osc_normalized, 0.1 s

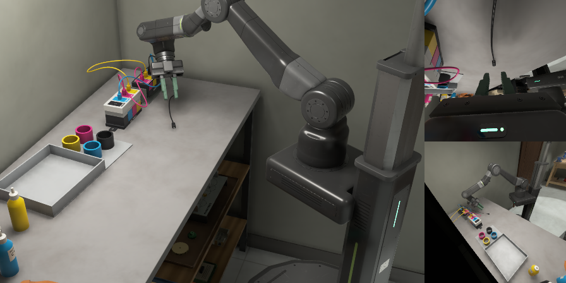R 621 133 925, -59 32 -75, -48 -88 0, 26. Base. Camera -735 1158 1810, 63 -57 -53, -67 -75 1

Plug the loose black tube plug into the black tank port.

[-0.028, 0.017, -0.043, 0.003, 0.010, -0.017, 0.53, 0.000, 0.000, 0.000]
